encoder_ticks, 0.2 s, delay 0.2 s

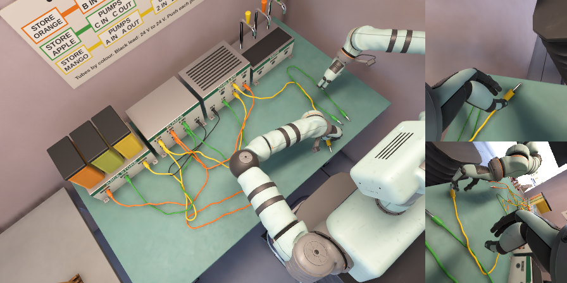R joints 71 95 -64 108 151 -70 -54, 446 -301 147, 12 1 -99, -1 100 1, 19, tips 13 23 104, 18 55 105, 4 55 105. L joints 96 14 -85 97 108 -50 -14, 297 -184 54, 8 -5 -100, 53 85 0, 19, tips 13 -24 105, 17 -55 106, 3 -55 106. Torso joints 211. Base. Camera 182 357 1104, 36 -17 -92, -64 -76 -10
2853,3125,1316,3275,3770,1250,1429,19,13,23,104,18,55,105,4,55,105,3135,2208,1083,3152,3273,1481,1892,19,13,-24,105,17,-55,106,3,-55,106,211,0,0,2048

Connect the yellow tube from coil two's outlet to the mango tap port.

2850,3131,1316,3278,3768,1259,1430,19,13,24,104,18,55,105,5,55,105,3129,2168,1085,3111,3270,1482,1874,19,13,-24,105,17,-55,106,4,-55,106,211,0,0,2048
